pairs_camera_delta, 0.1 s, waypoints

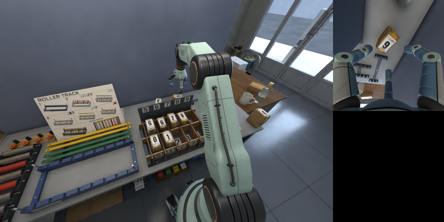R 89 -177 812, 0 62 79, -15 -78 61, 80, tips 0 -49 147, 41 24 146, -42 24 146. Base. Head -30 47. Camera 1528, 0 -68 -74

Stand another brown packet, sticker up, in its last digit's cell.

position x=+0 y=+26 z=+44 rotation rx=+1.0 ry=+6.2 rz=+7.9 grip=+1 thumb thumb_x=+0 thumb_y=+0 thumb_z=-1 index index_x=+0 index_y=+0 index_z=+0 middle middle_x=+0 middle_y=+0 middle_z=+0 | base forward=+0 left=+1 turn_left=+0.0 | head pan=+0.0 tilt=-0.1
